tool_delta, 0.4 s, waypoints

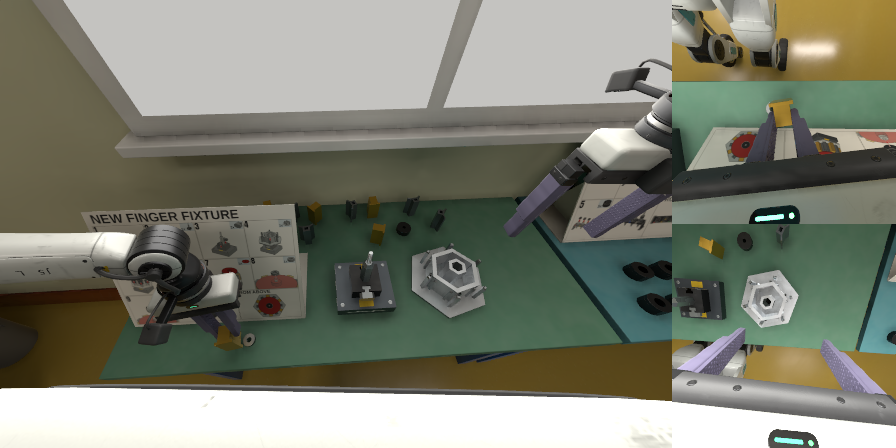R 370 302 228, 0 100 0, 100 0 -1, 128. L -234 523 117, 3 99 -17, -98 -1 -20, 24. Base. Head 1 52. Camera 600, 0 79 62, 100 0 0

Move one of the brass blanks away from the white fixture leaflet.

R500500500 L522378502508500458477 B500500500
